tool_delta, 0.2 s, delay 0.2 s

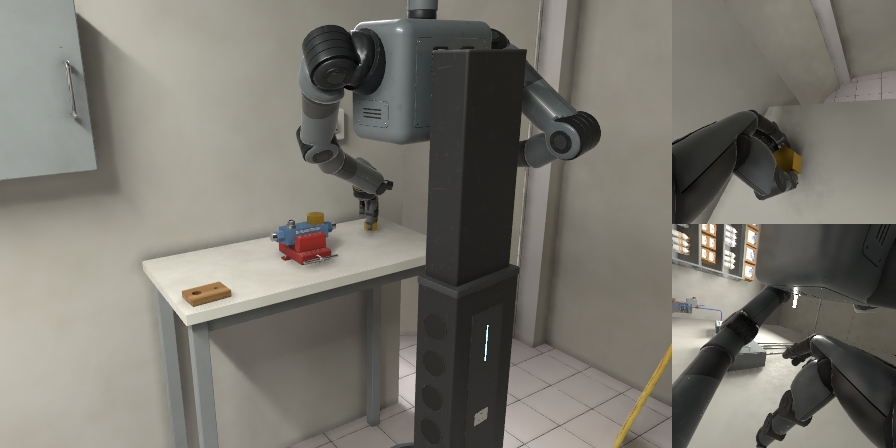R 147 191 1525, -94 12 32, -32 -67 -67, 96, tips 17 -13 122, 29 106 123, 6 107 125, -18 107 121. L 108 537 1766, 0 100 -1, -19 0 -98, 31, tips 16 -24 123, 26 -71 124, 6 -72 124, -13 -41 63. Base. Camera 1420, 0 29 96, 100 1 0

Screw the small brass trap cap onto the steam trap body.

R501501500500500500500t500500500 L471542443500500472485t504468489i498518495m500519494r500499496 B500500500
